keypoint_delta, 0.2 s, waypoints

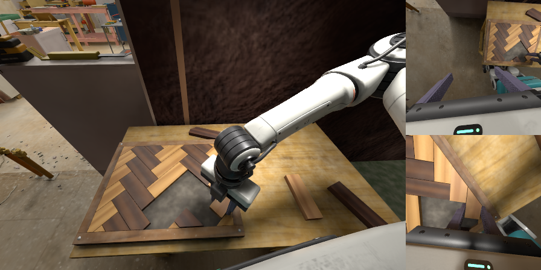R 57 454 157, 0 100 0, 74 0 -68, 45. L -436 42 110, 0 100 0, 97 0 24, 128. Base. Head -14 46. Camera 491, 0 72 70, 100 0 0

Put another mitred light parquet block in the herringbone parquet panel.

R500500500494499506505499494 E502499
